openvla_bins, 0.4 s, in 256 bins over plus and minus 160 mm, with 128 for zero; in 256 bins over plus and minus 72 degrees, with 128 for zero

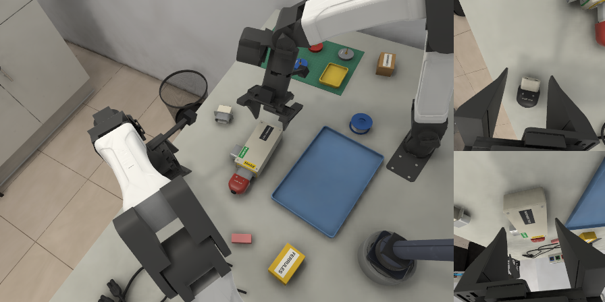R 111 -76 780, -16 81 57, 85 41 -34, 75. L -109 23 753, 25 27 93, 53 77 -36, 63. Camera 1512, -11 -50 -86

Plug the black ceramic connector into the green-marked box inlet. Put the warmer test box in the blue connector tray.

128 129 131 128 128 127 255 115 140 125 128 129 127 215
